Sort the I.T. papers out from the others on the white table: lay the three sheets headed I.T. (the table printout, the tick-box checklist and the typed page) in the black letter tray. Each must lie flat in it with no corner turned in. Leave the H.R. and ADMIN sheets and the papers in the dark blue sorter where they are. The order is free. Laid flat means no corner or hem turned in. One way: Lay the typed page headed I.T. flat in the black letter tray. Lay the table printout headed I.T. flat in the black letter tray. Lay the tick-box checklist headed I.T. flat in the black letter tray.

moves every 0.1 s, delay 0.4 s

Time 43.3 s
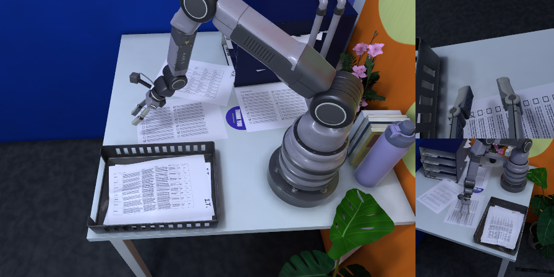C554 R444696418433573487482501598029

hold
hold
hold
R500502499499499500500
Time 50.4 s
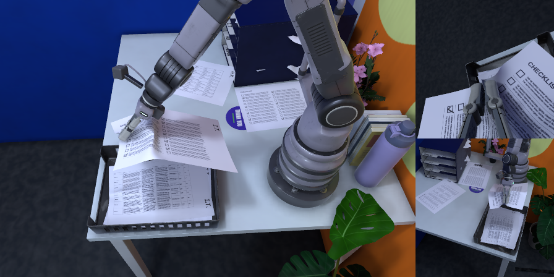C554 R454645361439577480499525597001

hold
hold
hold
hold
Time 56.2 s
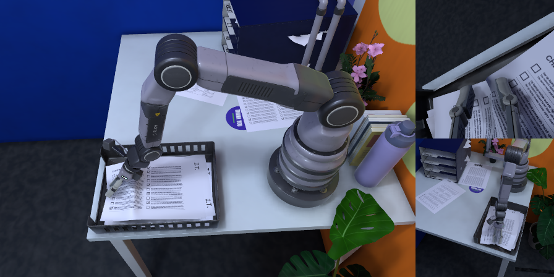C554 R432705358438577481507529595026

R503502499510487504500
R502503499509488504500
R502503499507491503500
R501502500505494502500
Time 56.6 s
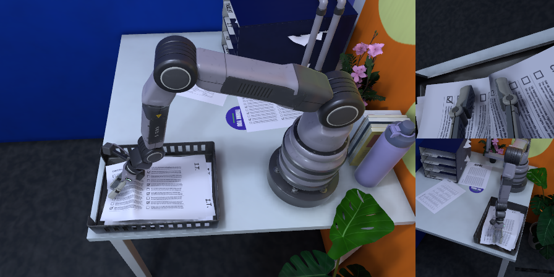C554 R433707358438576480489516598026

R501500500
hold
hold
hold
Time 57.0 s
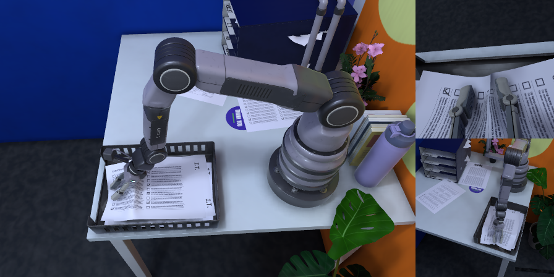C554 R434708358437575479472503596026

hold
R500503500
R500505499
R500505499
R500504500
R500504500
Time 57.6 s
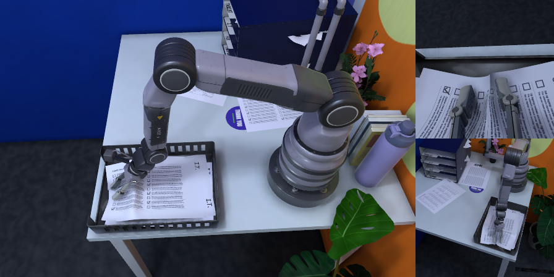C554 R434708358437575479470501595026

hold
R500503500500500500500
hold
hold
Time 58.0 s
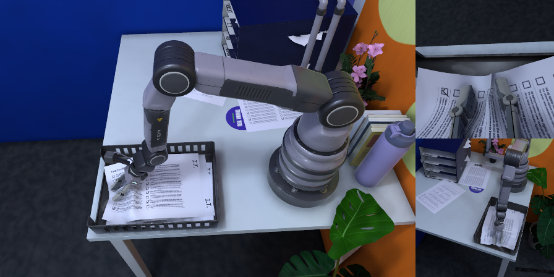C554 R434709358437575479470501595026

hold
R500503500500500500512
hold
hold
R501504500
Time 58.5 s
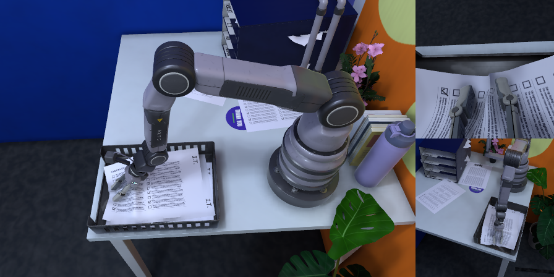C554 R434710358436574479470501595026

hold
hold
R501504500500500499512
hold
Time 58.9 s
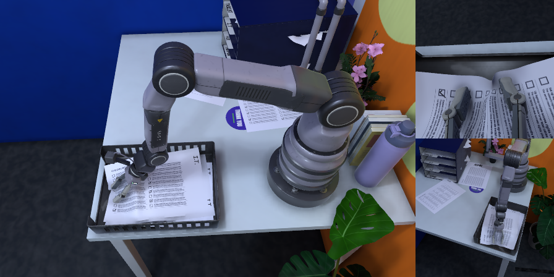C554 R434710358436574479470501595037

hold
hold
R500503500
hold
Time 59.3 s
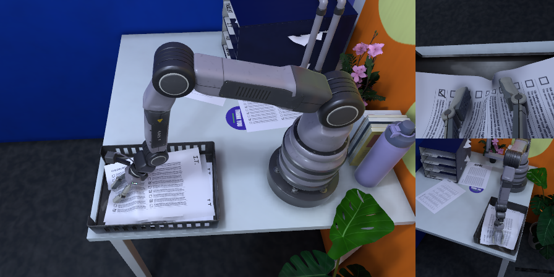C554 R434710357436574479470501595038

R501504500
hold
hold
hold
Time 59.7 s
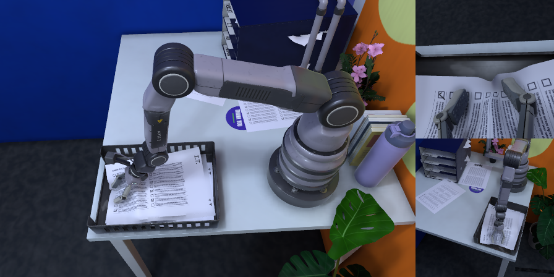C554 R434710357436574479470501595048

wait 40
R501504500500500499508
hold
hold
hold
R501501500
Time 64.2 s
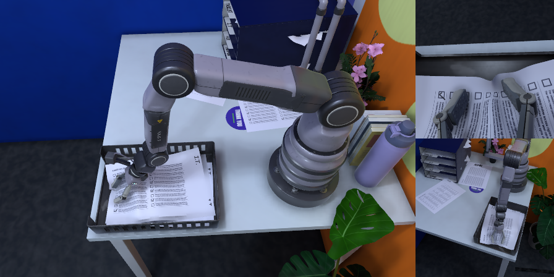C554 R434710357436574479470501595048

hold
hold
hold
R500488500
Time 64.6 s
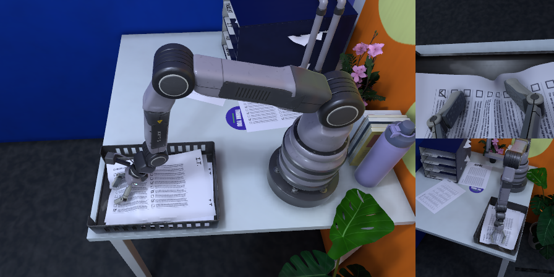C554 R434711357436574479470501595056

R500474500500500500500
R499460500
R501455500
R503451500
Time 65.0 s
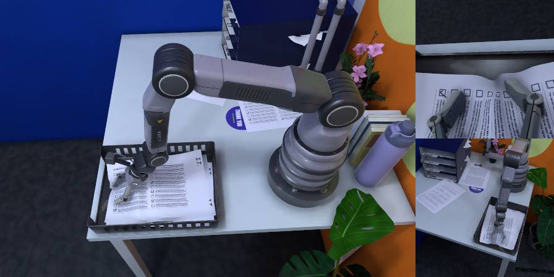C554 R434711357437574479470501595056

R506450501500500500505
R511451501
R516453502500500500507
R520455502
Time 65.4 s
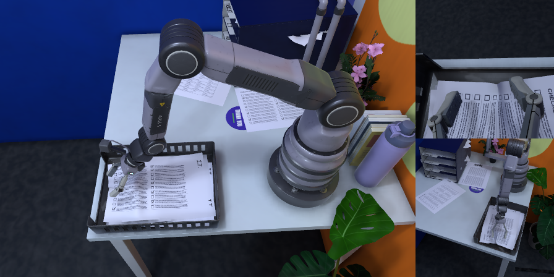C554 R435694357436574479470501595059

R520458502
R517465502
R513474502
R508485501
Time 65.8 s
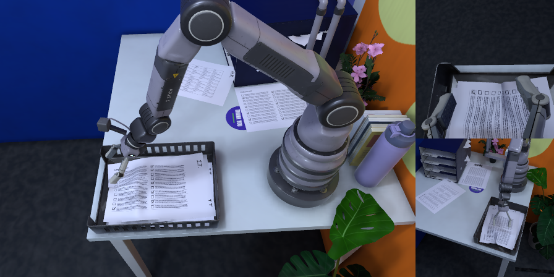C554 R440674358436574479470501595068

R503495500500500500503
hold
hold
hold
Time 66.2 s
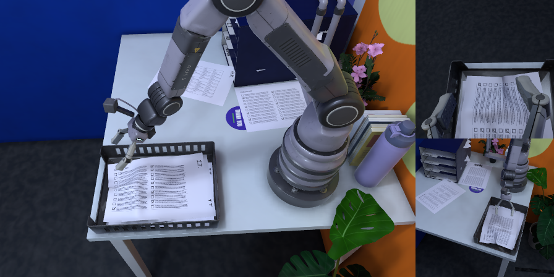C554 R446661359436574479470501595068

hold
hold
hold
hold
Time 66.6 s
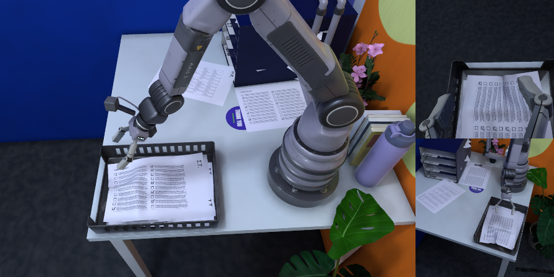C554 R447660359436574479470501595071

hold
hold
hold
hold
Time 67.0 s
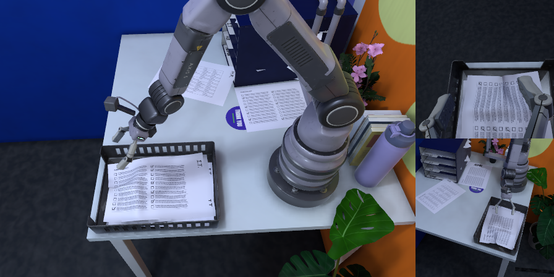C554 R447660359436574479470501595071

hold
hold
hold
hold
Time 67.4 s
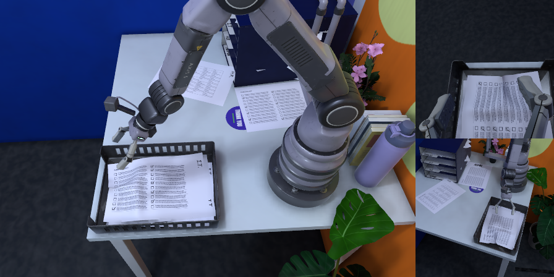C554 R447660359436574479470501595071

done
